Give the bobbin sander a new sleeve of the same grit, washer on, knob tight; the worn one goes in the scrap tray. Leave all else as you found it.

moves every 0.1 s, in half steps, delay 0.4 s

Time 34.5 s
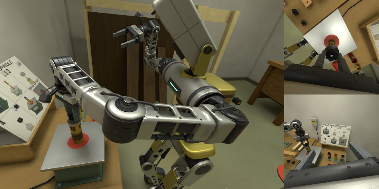C532 R476538444414535461452477585110e529579504 L445599357500600500412500547036e499553310

L500494500500476500500
hold
hold
L500494500500500500510
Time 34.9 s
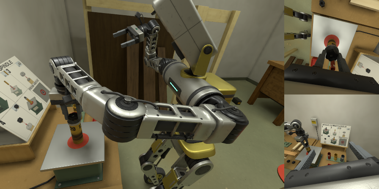C532 R476538444414535461452477585110e529579504 L445599357500600500404500471036e499552310

hold
hold
hold
L502504500500508500500
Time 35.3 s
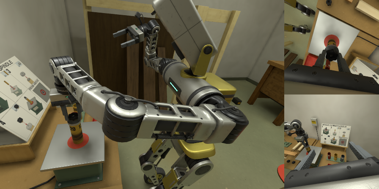C532 R476538444414535461452477585110e529579504 L445599357500600500408500461036e499552310

L502502500500546500500
L500502500500586500500
L500502500500604500500
L500500500498608500500
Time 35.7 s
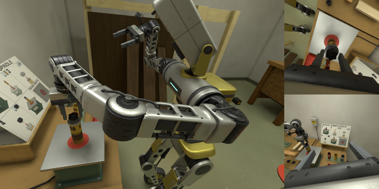C532 R476538444414534461452477585110e529579504 L445598357500600500408500461046e499551310

L500500500498608500500
L500500500500606500500
L500502500500606500500
L500500498500608500500
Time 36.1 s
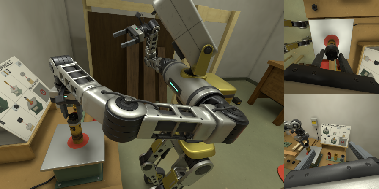C532 R476538444414535461452477585110e529579504 L445599357500600501401500513046e499552310

L500500500500608500500
L500500500500608500500
L500502500500608500500
L500502500500608500500
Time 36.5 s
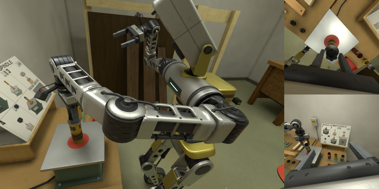C532 R476538444414535461452477585110e529579504 L445599357500600500440500580046e499553310

L500500500500608500500
L500500500500606500500
L500500500500606500500
L500500500500608500500
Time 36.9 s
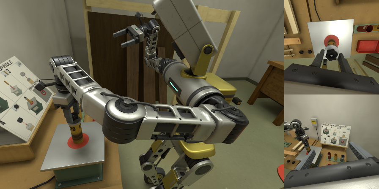C532 R476538444414534461452477585110e529579504 L445599357500600500517500599046e499553310

L500500500500608500500
L500502500500608500500
L500502500500608500500
L500500500500608500500
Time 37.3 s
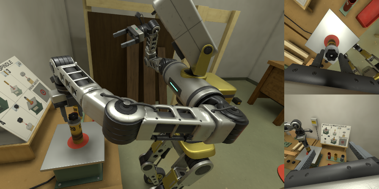C532 R476538444414534461452477585110e529579504 L445599357500600500583500556046e499554310

L500500500500608500500
L500500500500606500500
L500500500500606500500
L500500500500608500500
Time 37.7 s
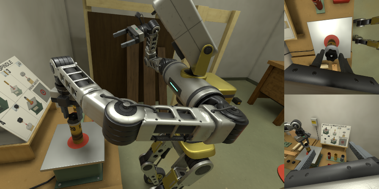C532 R476538444414534461452477585110e529579504 L445599357500600500598500479046e499555310

L500502500500608500500
L500502500500600500500
L500500500500564500500
hold
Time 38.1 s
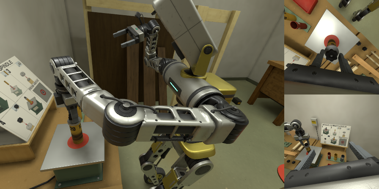C532 R476538444414534461452477585110e529579504 L445599357500600500553500415046e499555309

hold
L498500500500500500479
hold
L500500500
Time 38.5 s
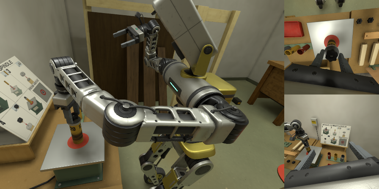C532 R476538444414534461452477585110e529579504 L446600357500600500489500401046e499555309

hold
L500500500500492500500
L500500500500454500500
L500500500500414500500
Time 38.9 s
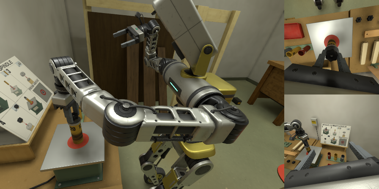C532 R476538444414534461452477585110e529579504 L445599357500600500487500401036e499555310

L500498500500396500500
L500498500500392500500
L500498500500392500500
L500498500500392500500
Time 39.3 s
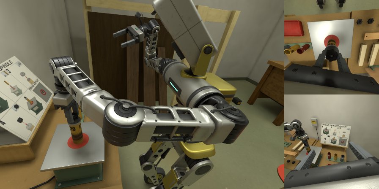C532 R476538444414534461452477585110e529579504 L445599357500600500501500400036e499555310

L500498500500392500500
L500498500500392500500
L500498500500390500500
L500496500500390500500
